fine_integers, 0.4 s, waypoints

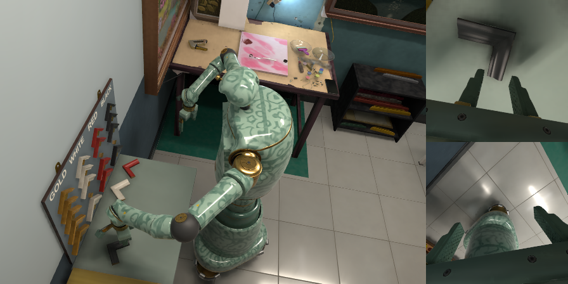R 300 -378 -8, 0 1 -100, -56 -83 0, 110. L 524 362 55, -1 -2 -100, 42 -91 1, 40. Base. Camera 322 1000 1389, -9 -67 -74, -99 0 12
30049,-37753,-809,-29993,9157,36,11000,52441,36171,5516,30544,6709,-148,4035,0,0,0

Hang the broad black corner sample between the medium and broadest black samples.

30034,-37740,-791,-29991,9157,32,11000,52331,36311,1348,30592,6835,-26,4035,-3,0,-1
